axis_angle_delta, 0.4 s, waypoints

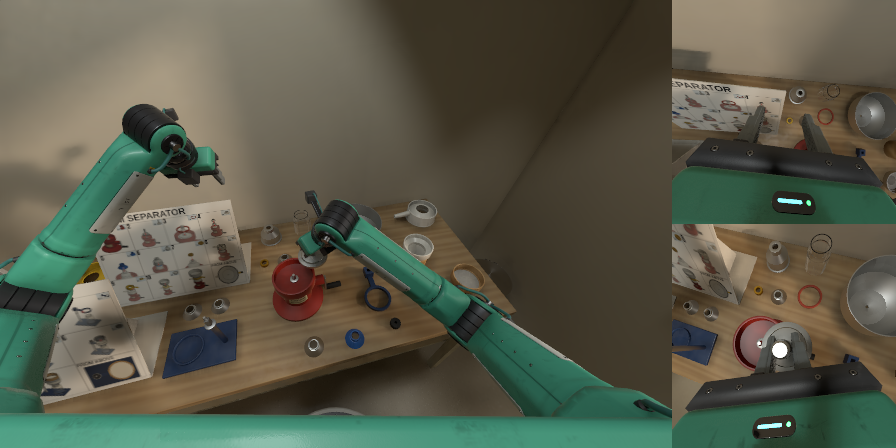R 561 75 236, 39 35 -85, 66 -75 0, 21. L 654 340 389, 50 7 -86, 15 -99 1, 56. Base. Camera 137 3 761, 70 0 -72, 1 -100 0

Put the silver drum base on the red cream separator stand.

right position: -2.7 5.7 -2.3; rotation: -0.07 0.09 0.99 1.9; gripper: 1.0
left position: 0.0 0.0 0.0; rotation: 0.97 -0.01 -0.24 0.1
base: 0.0 0.0 0.0
